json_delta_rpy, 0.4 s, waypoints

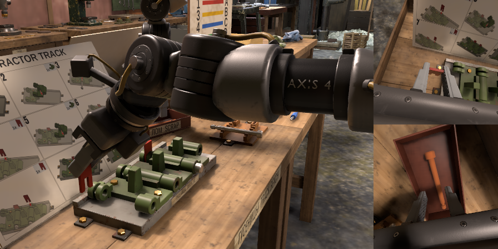R 562 -432 57, 0 0 -100, 69 -73 0, 36. L 607 92 135, 61 -27 -74, -40 -92 0, 25. Base. Camera 427 618 380, 5 -94 -33, -100 -5 0

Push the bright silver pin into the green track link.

{"right": {"position": {"x": -48.7, "y": 17.4, "z": 17.4}, "rotation": {"roll": 1.1, "pitch": 0.5, "yaw": -14.3}}, "left": {"position": {"x": 0.2, "y": 0.8, "z": -0.1}, "rotation": {"roll": 0.4, "pitch": 0.1, "yaw": 0.4}, "grip": 0.09}, "base": {"forward": -0.4, "left": 0.0, "turn_left": 0.0}}
